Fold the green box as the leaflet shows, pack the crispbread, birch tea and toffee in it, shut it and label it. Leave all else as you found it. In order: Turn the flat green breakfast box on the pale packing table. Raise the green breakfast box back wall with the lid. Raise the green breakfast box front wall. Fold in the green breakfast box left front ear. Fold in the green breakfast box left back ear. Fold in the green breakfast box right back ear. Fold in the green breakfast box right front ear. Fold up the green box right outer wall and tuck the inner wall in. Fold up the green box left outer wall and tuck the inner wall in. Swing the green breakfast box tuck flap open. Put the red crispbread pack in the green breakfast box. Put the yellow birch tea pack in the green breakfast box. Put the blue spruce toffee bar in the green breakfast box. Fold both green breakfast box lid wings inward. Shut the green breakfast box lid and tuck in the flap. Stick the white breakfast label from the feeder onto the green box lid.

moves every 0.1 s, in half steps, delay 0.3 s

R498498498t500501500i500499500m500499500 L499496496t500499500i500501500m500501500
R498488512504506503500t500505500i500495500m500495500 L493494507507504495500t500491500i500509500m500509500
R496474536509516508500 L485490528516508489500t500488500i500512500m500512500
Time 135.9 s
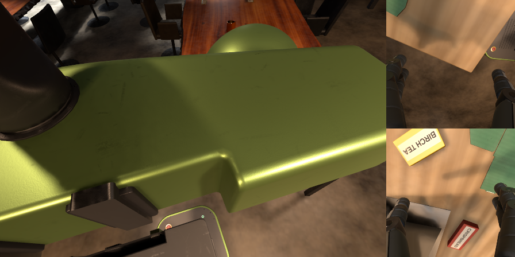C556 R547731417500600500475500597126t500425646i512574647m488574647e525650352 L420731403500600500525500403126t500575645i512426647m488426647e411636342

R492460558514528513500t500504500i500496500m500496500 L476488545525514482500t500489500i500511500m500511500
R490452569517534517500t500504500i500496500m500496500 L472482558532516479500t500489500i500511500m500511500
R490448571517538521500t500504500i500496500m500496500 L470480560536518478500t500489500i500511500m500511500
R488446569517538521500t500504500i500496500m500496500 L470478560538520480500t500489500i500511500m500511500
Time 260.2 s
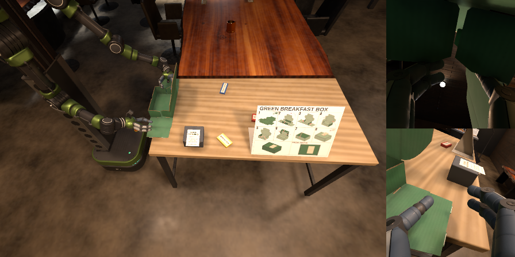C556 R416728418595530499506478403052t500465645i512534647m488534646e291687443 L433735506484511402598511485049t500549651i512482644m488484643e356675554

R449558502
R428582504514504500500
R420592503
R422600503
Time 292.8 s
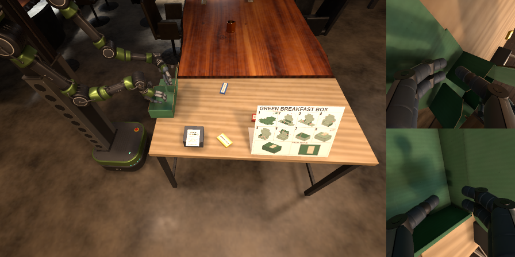C556 R432731469563577510577439481035t500473646i512525647m488525647e326684443 L439746526533567433542426446013t500516645i512485647m488485647e338683555

R500516514530534517500
R500514514527536519500
R500514514527536519500
R500514514527536519500
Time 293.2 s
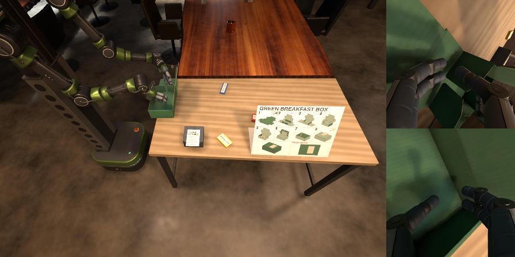C556 R432734472558581511576452455035t500473646i512525647m488525647e328683443 L439746526533567433542426446013t500516645i512485647m488485647e338683555

R500514512527536519500
R500512512527536521500
R500512512527536521500
R498512512527534521500
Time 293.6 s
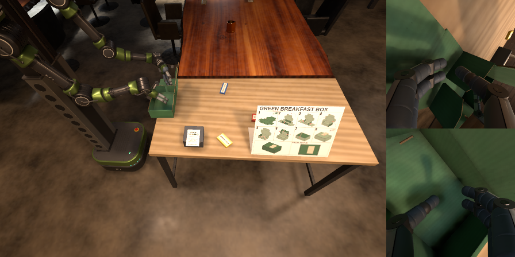C556 R432737474552585512569467436035t500473646i512525647m488525647e330682443 L439746526533567433542426446013t500516645i512485647m488485647e338683555

R498512510527534521500
R498510510525534522500
R498508512525534522500
R498508512525534522500
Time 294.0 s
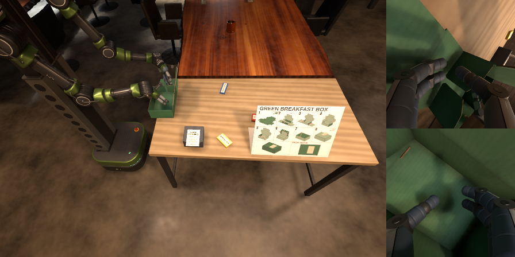C556 R432740477543589516555489417035t500473646i512525647m488525647e332682442 L439746526533567433542426446013t500516645i512485647m488485647e338683555

R498508510523532520500
R499506506516522513500
hold
hold
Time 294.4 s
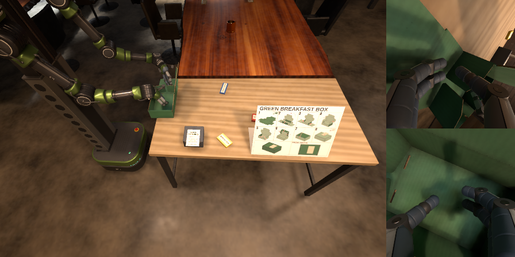C556 R432742479535591522537508408035t500473646i512525647m488525647e334681442 L439746526533567433542426446013t500516645i512485647m488485647e338683555

hold
Rt500505500i500495500m500494500 Lt500497500i500504500m500505500
R498498500500500500500t500506500i500494500 Lt500496500i500505500m500506500
Rt500506500i500494500m500493500 Lt500496501i500505500m500506500
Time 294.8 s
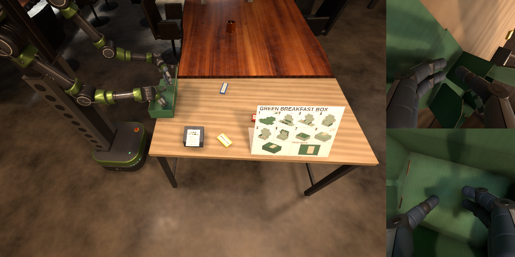C556 R432742480533591524530514406035t500473646i512525647m488525647e334681441 L439746526533567433542426446013t500516645i512485647m488485647e338683555

Rt500506500i500494500m500493500 L498498500t500496501i500506500m500506500
Rt500506500i500494500m500493500 Lt500495500i500506500m500506500
Rt500506499i500494499m500493499 Lt500494500
Rt500506499i500494499m500493499 Lt500493497i500505498m500505498
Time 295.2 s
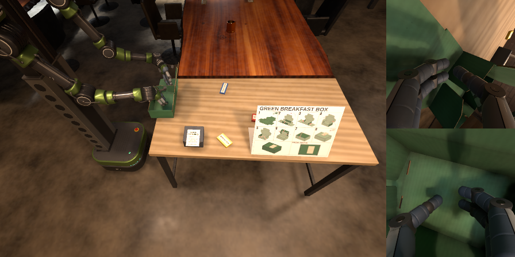C556 R432742480532591524530514406021t500480646i512519647m488517647e334681441 L439746526533567433542426446003t500512646i512491647m488492647e338683555

Rt500506500i500495500m500494500 Lt500486493i500511495m500511495
Ri500496500m500495500 Lt500482490i500514493m500514493
Rt500505500i500496500m500495500 Lt500485492i500512494m500512494
Rt500505500i500495500 Lt500493497i500506497m500506497
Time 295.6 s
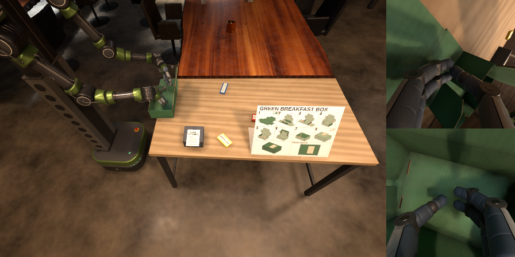C556 R432742480532592524530514406007t500487645i512512646m488510647e334681441 L439746527533567433542426446000t500505645i512496646m488496646e338683555

Rt500505500i500495500 Lt500500501i500501500m500501500
Rt500501500i500499500 Lt500501500i500500501m500500499
Rt500507497i500495498m500494498 Lm500500499
Rt500513493i500491496m500489495 Li500501500m500501500
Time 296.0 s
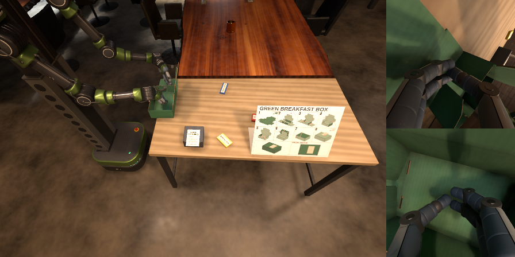C556 R432742480532591524530514406000t500493646i512508647m488505647e334681441 L439746527533567433542426446000t500503644i512497646m488498646e338683555

Rt500521487i500483491m500482490 Li500501499m500501500
Rt500514492i500490495m500488494
Rt500508497i500495498m500493497 Li500501499
Rt500501500i500501500m500499499 Lm500502499
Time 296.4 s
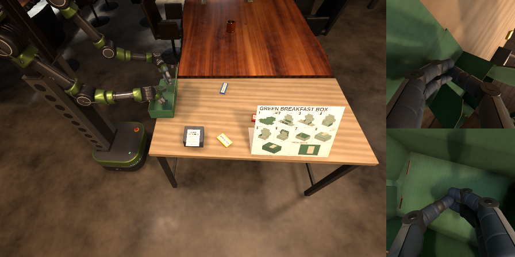C556 R432742480532591524530514406000t500498643i512503645m488502646e334681441 L439746527533567433542426446000t500505644i512497646m488496646e338683555

Rt500498501i500502501m500501500
Rt500499500 Lt500498500
hold
hold
hold
hold
Ri500499500
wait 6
R498502498
R496522497
R496542497 L497498495
R496552497 L497498471499504496500
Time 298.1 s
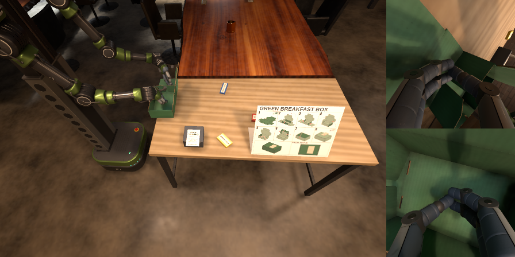C556 R432742480532592524530514406000t500496644i512505646m488504646e334681441 L439746527533567433542426446000t500505645i512496646m488497646e338683555

R494546497500502498500 L495500446499510492500
R493540495m500499500 L491502436500522486500t500499499
R489532492m500499500 L488502439503530480500
R487532496500500502500 L488502451506534475500
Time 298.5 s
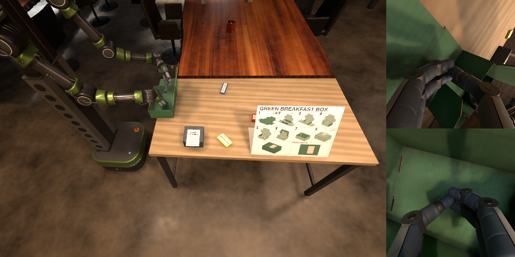C556 R432750479533591524530514406000t500496644i512505646m488504646e335680441 L439746523533566432539426446000t500505645i512496646m488497646e338683554

R486530498 L492504460509534473500
Rt500501499m500504503 L496502465509534469500
L499502469511532469500t500495498i500504498m500504498
L498502473515530468500t500487494i500510495m500510495
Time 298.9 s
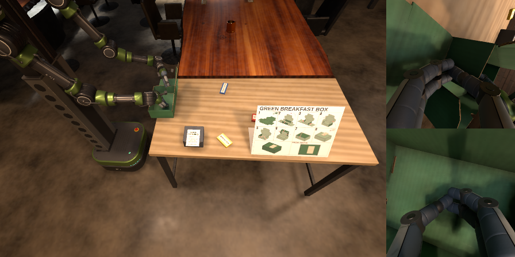C556 R433751478535591524530514405000t500494645i512504646m488499642e336680441 L437746514529564429519424438000t500505644i512496646m488497646e343681553

Rt500510496i500494497m500499502 L500502476521530471500t500480488i500516491m500516491
Rt500518490i500487493m500493498 L499500480527526474500t500480488i500517491m500517491
Rt500522487i500485491m500490496 L501498484532524479500t500482489i500516492
Rt500520488i500486492 L500498486536522482500t500487493i500512494m500513494
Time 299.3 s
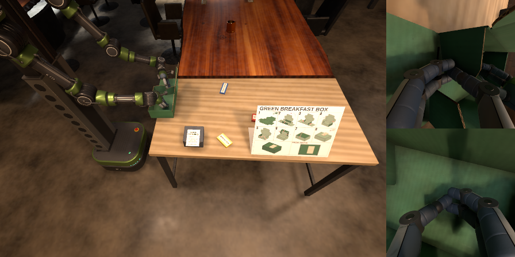C556 R433751478534591524529514405000t500494644i512504646m488498642e336680441 L437747509528565429496427432000t500502643i512497645m488498646e348680553

Ri500487493m500490497 L498498488537522482500t500491496i500508496m500509496
L498498488537522482500t500498499i500503499m500504499
R483522503m500489497 L498498488537522482500t500503501i500499501m500500501
Rt500519490 L500498486537520484500
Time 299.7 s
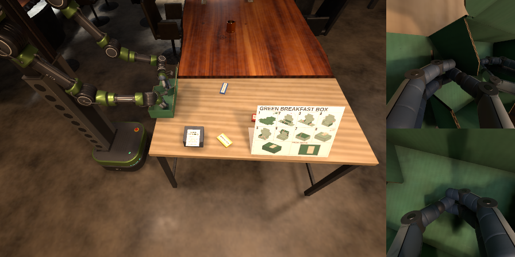C556 R433751478534591524529514405000t500498642i512501644m488497641e336680441 L437747507527575439475445421000t500501643i512498645m488498646e348680550

L503498482537520484500m500500499
L514500468533516483500t500501500m500499499
L524500455527514482500
L530500452524510478500
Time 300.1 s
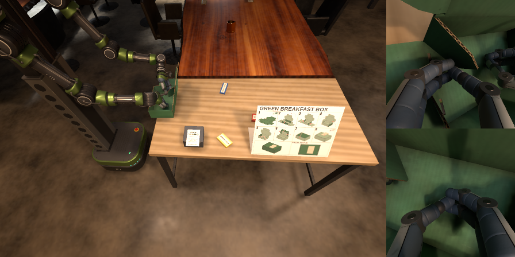C556 R433751478534591524529514405000t500498643i512501644m488497641e336680441 L437747504528584454460466415000t500504644i512497646m488497647e346681547

L529500462522508477500
L510498488508502491500
L489498514490496509500
L472498544476492520500
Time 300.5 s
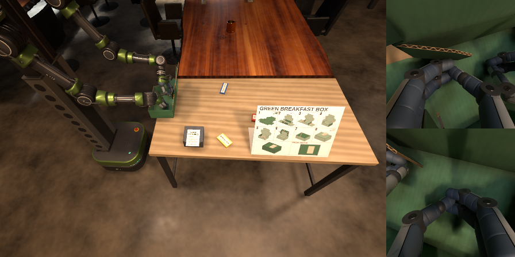C556 R433751478534591524529514405000t500498643i512501644m488497641e336680441 L441748498534587464452483414000t500505644i512497646m488497646e347680544

L467496561472488524500
L476494561466484521500
L489492553464482520500
L497494544461480518500
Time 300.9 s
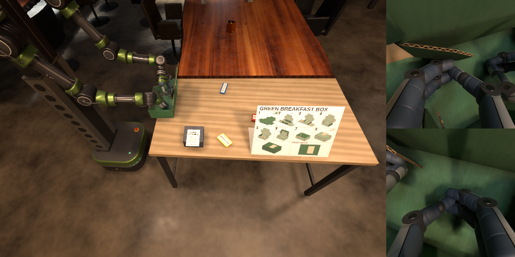C556 R433751478534591524530514406000t500498643i512501644m488497641e336680441 L439747502531586459456474414000t500505644i512497646m488497646e346680546

L501494541461478518500
L501494541461478518500
L501492541461478518500
L501492543461476518500
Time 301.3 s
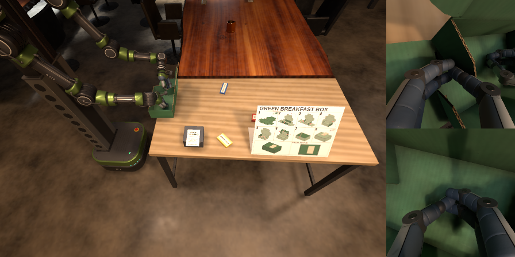C556 R433751478534591524530514406000t500498643i512501644m488497641e336680441 L437746510527578444470451418000t500505644i512497646m488497646e347680551

L496490548461476516500
L479488555460478510500
L458490556461480506500
L435504540463480506500
